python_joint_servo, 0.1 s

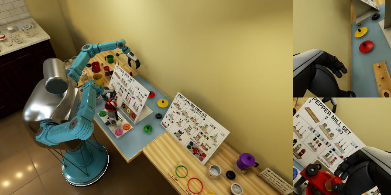R joints 134 17 -89 116 91 -67 66, 381 58 262, 0 0 -100, 77 64 0, 15, tips 14 30 124, 25 60 126, 6 62 125. L joints 121 81 -101 81 105 -66 -21, 520 513 175, 0 0 -100, -94 34 0, 43, tips 15 -18 124, 24 -76 126, 6 -76 125. Torso joints 257. Base. Camera 634 -768 1199, 0 67 -75, 100 0 0
right.servo_j([2.342, 0.296, -1.562, 2.022, 1.588, -1.172, 1.150])
right.gripper.move(0.015)
right.move_thumb(0.014, 0.030, 0.124)
right.move_index(0.025, 0.060, 0.126)
right.move_middle(0.006, 0.062, 0.125)
left.servo_j([2.113, 1.408, -1.761, 1.410, 1.827, -1.153, -0.374])
left.gripper.move(0.043)
left.move_thumb(0.015, -0.018, 0.124)
left.move_index(0.024, -0.076, 0.126)
left.move_middle(0.006, -0.076, 0.125)
torso.move(0.257)
base.move(0.000, 0.000, 0.000)

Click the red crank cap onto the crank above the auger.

right.servo_j([2.356, 0.297, -1.538, 1.992, 1.624, -1.193, 1.117])
right.gripper.move(0.024)
right.move_thumb(0.014, 0.025, 0.124)
right.move_index(0.025, 0.067, 0.126)
right.move_middle(0.006, 0.068, 0.125)
left.servo_j([2.044, 1.474, -1.764, 1.340, 1.889, -1.121, -0.538])
left.gripper.move(0.044)
left.move_thumb(0.015, -0.017, 0.124)
left.move_middle(0.006, -0.077, 0.126)
